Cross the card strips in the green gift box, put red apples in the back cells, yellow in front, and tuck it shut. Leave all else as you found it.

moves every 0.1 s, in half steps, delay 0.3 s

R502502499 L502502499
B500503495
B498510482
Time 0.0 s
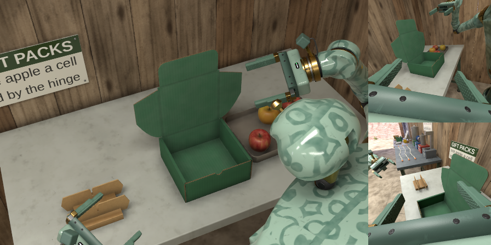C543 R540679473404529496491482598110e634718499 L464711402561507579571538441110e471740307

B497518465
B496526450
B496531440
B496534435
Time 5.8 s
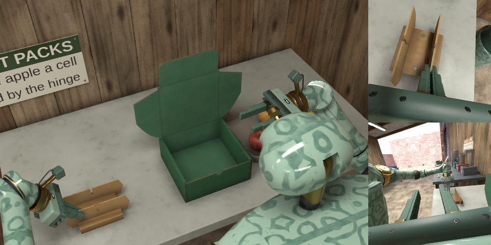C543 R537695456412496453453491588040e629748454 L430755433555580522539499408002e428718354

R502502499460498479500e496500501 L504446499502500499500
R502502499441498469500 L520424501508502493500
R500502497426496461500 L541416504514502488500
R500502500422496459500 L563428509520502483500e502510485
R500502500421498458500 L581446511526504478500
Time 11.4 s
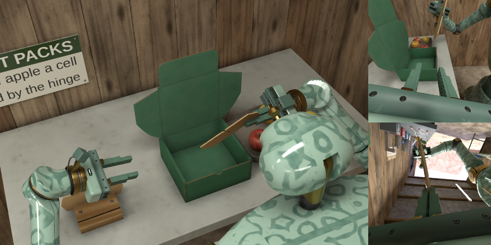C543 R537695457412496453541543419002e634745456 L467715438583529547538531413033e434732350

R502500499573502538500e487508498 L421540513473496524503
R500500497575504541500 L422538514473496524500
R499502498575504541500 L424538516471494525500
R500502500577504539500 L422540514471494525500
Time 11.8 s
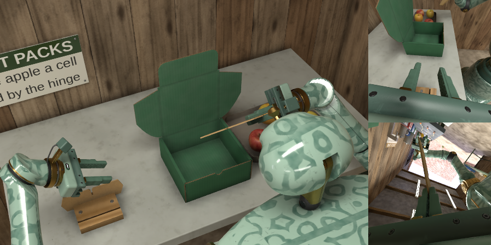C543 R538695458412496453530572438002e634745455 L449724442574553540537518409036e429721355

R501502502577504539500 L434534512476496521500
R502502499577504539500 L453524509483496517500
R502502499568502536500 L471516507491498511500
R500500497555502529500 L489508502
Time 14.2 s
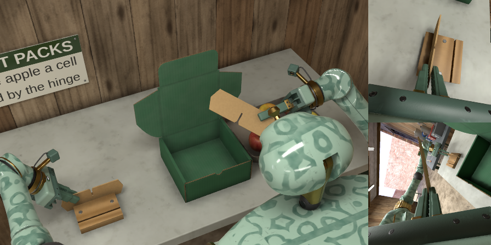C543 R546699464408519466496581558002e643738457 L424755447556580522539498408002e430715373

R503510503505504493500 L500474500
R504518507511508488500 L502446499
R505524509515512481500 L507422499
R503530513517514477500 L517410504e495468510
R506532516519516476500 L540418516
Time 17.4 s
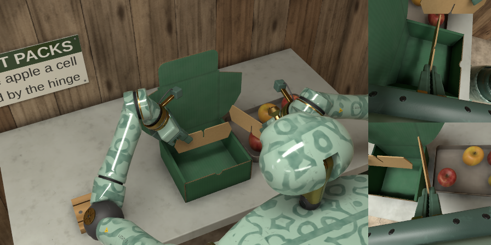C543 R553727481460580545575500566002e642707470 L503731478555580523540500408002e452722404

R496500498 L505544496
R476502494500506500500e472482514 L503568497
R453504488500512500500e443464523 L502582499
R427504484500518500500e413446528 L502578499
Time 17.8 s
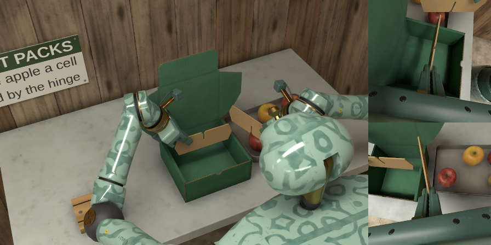C543 R553727481460580545575500566002e642707470 L503734478555580523540500408002e452723403

R412506481500522500500e388434523 L500564497
R407506478502522499500e379430513 L500548497
R407506478500522500500e377432499 L499530498
R409514478501522502500e383440488 L502514499
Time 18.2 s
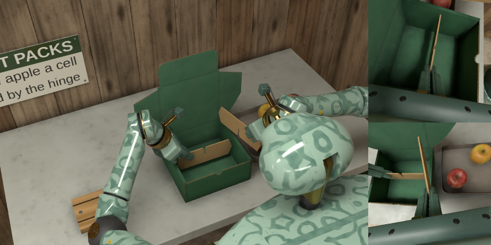C543 R541728479466580549582500557002e630701474 L503750478556580523539499408002e454731400

R422524480501520502500e398454480
R450532488498512501500e435472483
R478536496498504501500e471490491
R496524498e493500498
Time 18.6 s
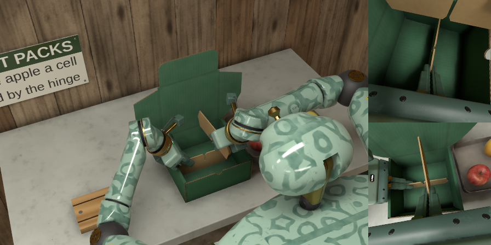C543 R521730474475580555591499542002e603686474 L503755478556580524539500408002e455735398

R499510498
hold
hold
hold
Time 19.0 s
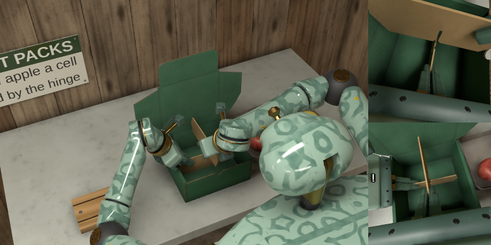C543 R516736473477580556592500539002e594683472 L503755478556580524539500408002e455735398

hold
hold
R501500502
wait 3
R500512497500502500500
R502522496e496498498 L500504500
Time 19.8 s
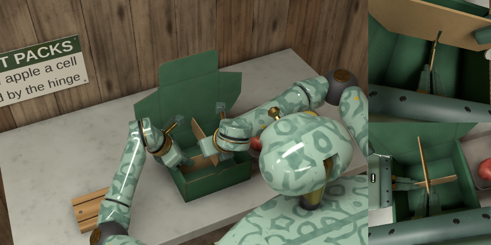C543 R516735473476580555592500539002e594683472 L503755478556580524539500408002e455735398

R502526496500502500500e496496498
R500526497e496496498
R500530497e496496498
R500534497e496494498
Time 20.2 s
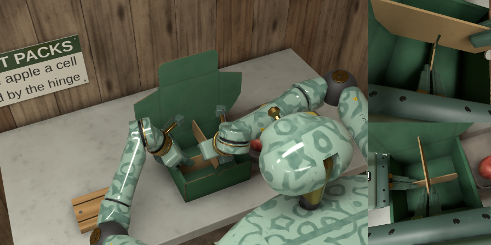C543 R516738473477580556592500538002e594684472 L503755478556580523539500408002e455735398

R500538497e493498498
R500542500e489498496
R500542500498500501500e489502496
R502538499e493506498
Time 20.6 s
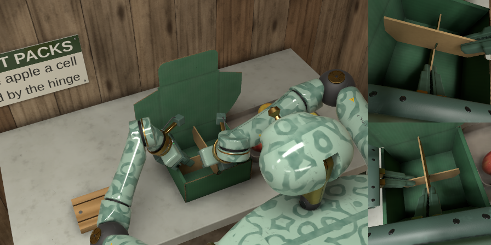C543 R516745473477580556593500538002e592683471 L503755478555580524539500408002e455735398

R502530499e493502498
R502522499500500500522e492498497 L502504499500502500522
R500512500
R500504500
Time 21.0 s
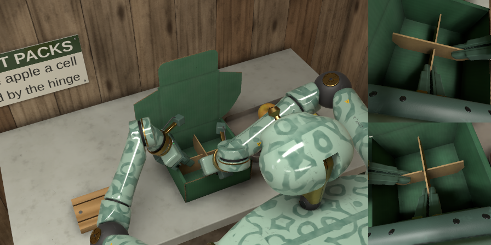C543 R516753473477580556593501538002e590684470 L503755478555580523539500408002e455735398

R500502497
hold
hold
hold
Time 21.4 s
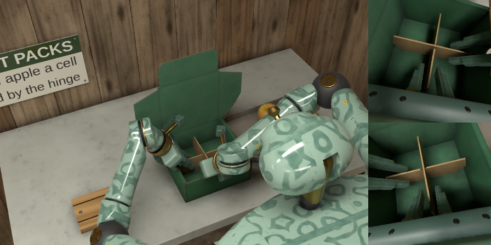C543 R516755473477580556593501538024e589684470 L503755478556580523539499408024e455735398

hold
R503480495 L490478495
R506454489 L478454490
R515432490500498500500 L464432483502500499500
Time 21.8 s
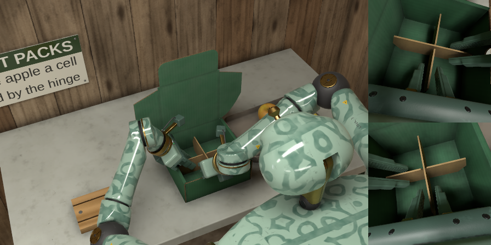C543 R516755473477580555593501538024e589684470 L503755478556580523539500408024e455735398

R524426495500494500500 L455422478e468464491
R548446516500486500500 L444422475503500495500
R571474536499480498500 L437428473504500489503
R580490547499476498500 L431432475504498489500
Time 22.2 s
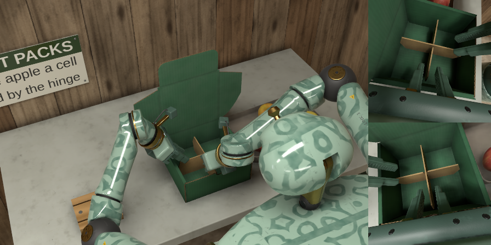C543 R518744471476580555592501539024e592678470 L497744475556579524539500408024e451730397

R580496550499476498513 L426434482505498488505
R579498548499474498500e630510491 L421438495505494488500
R577498549500470500513e622514479 L417442506505492488506
R569500549500468500500e614516472 L418444518508490488500
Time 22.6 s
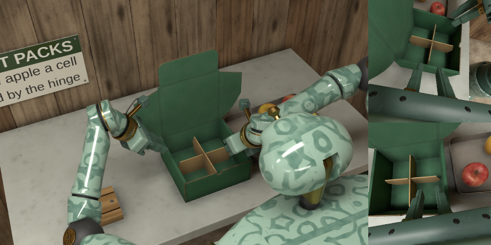C543 R533738479468580550585501553024e614675472 L483728470561575526540500408031e443723392

R559506544499468498511 L423452524506488489503
R548508540499466498500 L438464520505488490500
R539512535499466498515 L459478514503492495500
R528512532500468497500 L481490509502496499500
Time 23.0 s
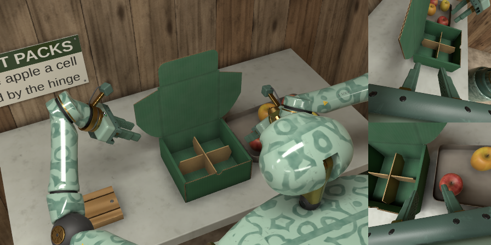C543 R549737490458581541571500571058e640678469 L465715472566567534546500411040e438715390

R521512527500470497508 L494498502
R514510519500476500500
R509508513501484502500
R504504507500492500500
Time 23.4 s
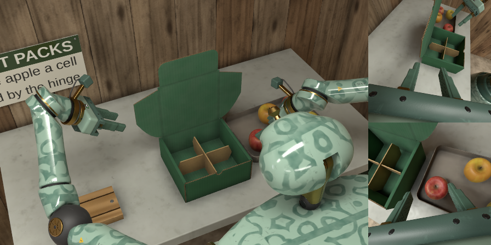C543 R557740498451582529551500586082e652683464 L457710475567564538550500413040e438708392

R500502500
hold
hold
hold
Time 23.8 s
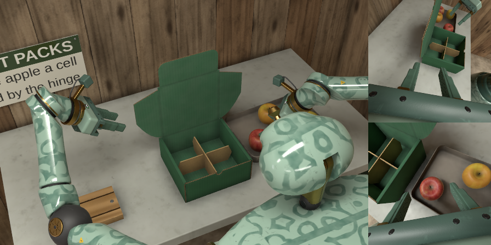C543 R558741500448582524541500591082e654685463 L457710475566564538550500413040e438709392

hold
R496524501500500500503
R491546505500500500505
R485562507
R485566507500500500485
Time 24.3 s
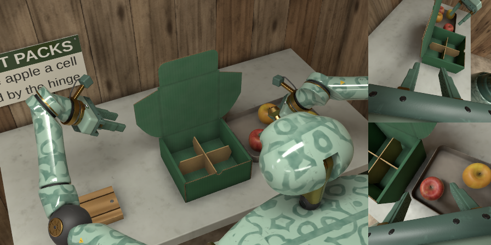C543 R558741500448582524542500591082e654684464 L457711475566564538550500413040e438709392

R488556505e479516513
R493538504
R496520501
hold
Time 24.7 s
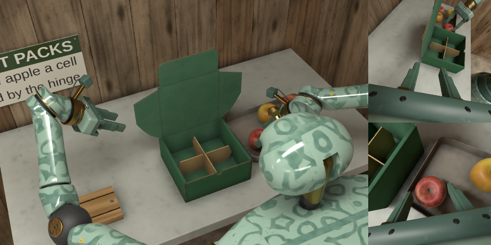C543 R555754502448582523541500591072e650690467 L457711475566565538550500413040e438709392

hold
hold
R502502499500500500493
hold
hold
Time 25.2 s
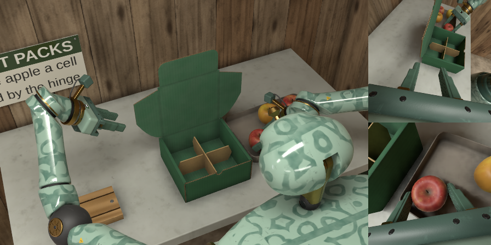C543 R554758502448582523541500591072e648691468 L457711475566565538550500413040e438709392

R500500497500500500493
hold
R500500500503498500493
R500488500
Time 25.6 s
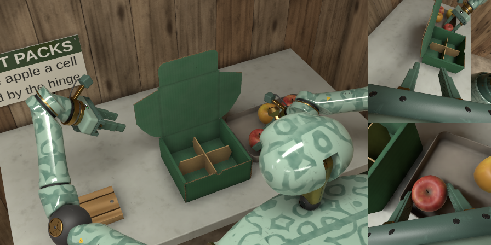C543 R554758502448582523541500591068e648691468 L457711475566564538550500413040e438709392

R500464500500500500500
R499438498497506500500
R496420498494512500500
R493426501494520500500
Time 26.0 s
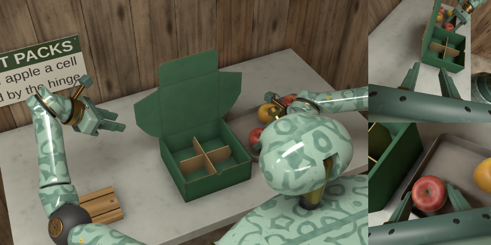C543 R554756503448582524541499591067e648691468 L457711475566565538550500413040e438709392

R491452502492528499500e483466502
R490476504489532499500e476470505
R489484502489532499500
R489484502489534499500
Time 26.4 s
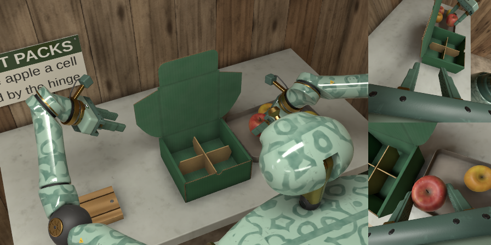C543 R553741503451583526551503586067e649684467 L457711475566564538550500413040e438709392

R489482502489534499500
R487486501489532499500
R484488500489532499500
R478488496489534499500
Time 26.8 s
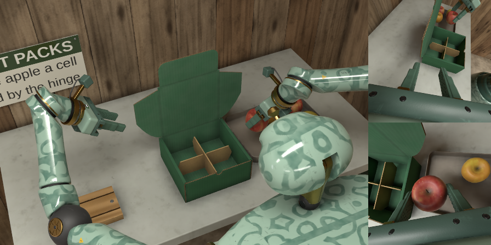C543 R551736504459586530572510569067e643679468 L457711475566565538550500413040e438709392

R468490491489534499500
R460492487492532499500
R450494485492532499500
R440496480489534499500
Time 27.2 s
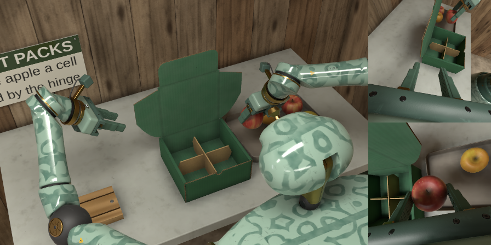C543 R546734503467589532587515547067e635676470 L457711475566565538550500413040e438709392

R431500475487534501500
R425502472489532499500
R421502470490532501500
R418502470490532501500
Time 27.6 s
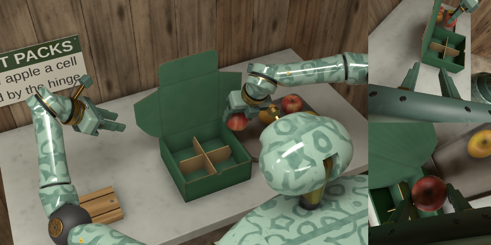C543 R534732499476592531596518522067e621673471 L457711475566565538550500413040e438709392

R417502469489534499500
R417502469489534499500
R420502472490532501500
R431502475493526501500
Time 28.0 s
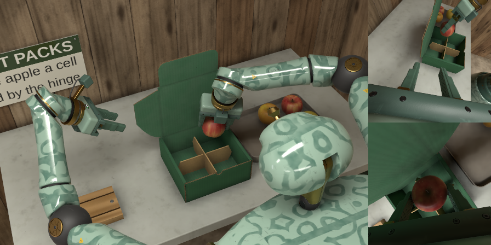C543 R516733493484595528598518496067e600673470 L457711475566565538550500413040e438709392

R450500480496520501500
R471500488496512501500
R490500495498504501500
R499500498
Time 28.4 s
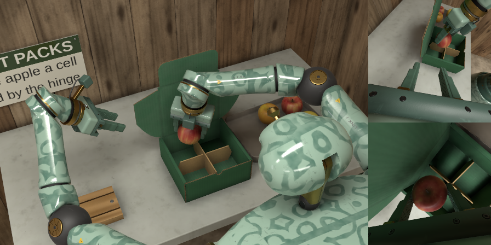C543 R500733487490597523595516473067e578675463 L457711475566565538550500413040e438709392

hold
R502500499500500500500
R500514503
R497536508
R493558514
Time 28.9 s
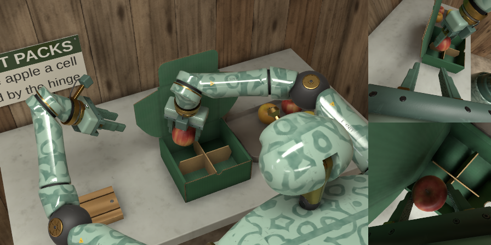C543 R497733486491597523594516469067e574676461 L457711475566565538550500413040e438709392

R493570514500502500500
R495570510
R498562507
R500550506
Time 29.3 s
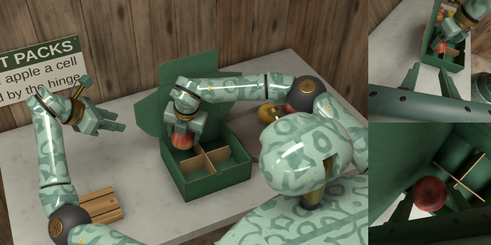C543 R497740488491597522594516469067e572681461 L457711475566565538550500413040e438709392

R500538503
R500524500500500500510
R500508497500500500505
R500500497
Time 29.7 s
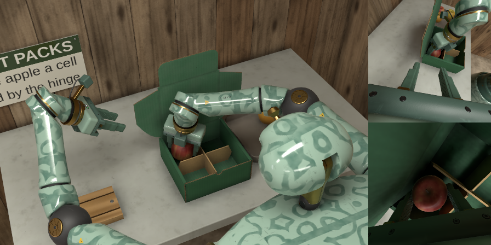C543 R496754490491597522593516468067e570690461 L457711475566565538550500413040e438709392

hold
hold
R502502499
hold
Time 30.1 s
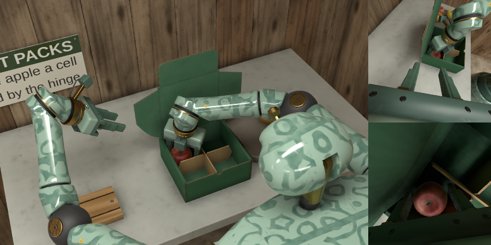C543 R496757490491597522593516468072e570691461 L457711475566564538550500413040e438709392

hold
R503478497
R503452495
R505428488
R513416481
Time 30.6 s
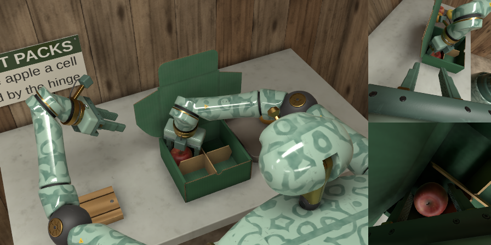C543 R496757490491597522593516468072e570691461 L457711475566564538550500413040e438709392

R538422486503500497500
R567438495506500495500
R590460509508502493500
R602478517509502492500e584454520
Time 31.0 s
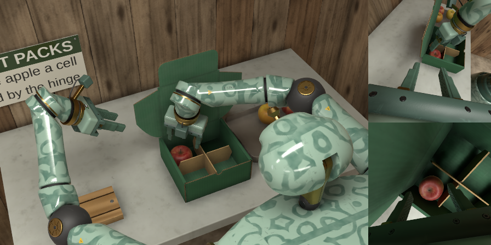C543 R498740487491597523593516468072e573682462 L457711475566564538550500413040e438709392

R609486519511500491500e588456516
R611488520511502491503
R610490523509502489500
R609492527509502489500
